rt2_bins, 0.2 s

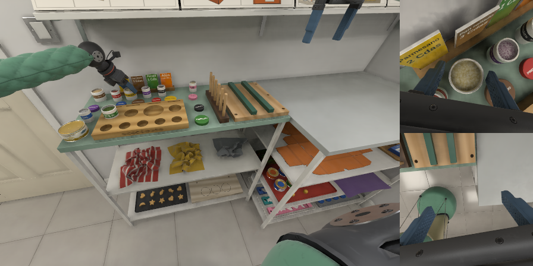R 505 -542 309, 0 0 -100, 0 -100 0, 110. L 933 60 50, 30 -40 -87, -80 -60 0, 68. Base. Camera 139 -31 397, 70 -25 -67, -34 -94 0

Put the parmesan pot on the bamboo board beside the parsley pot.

0 128 128 128 128 128 128 0 128 128 120 128 128 128 97 128 128 128
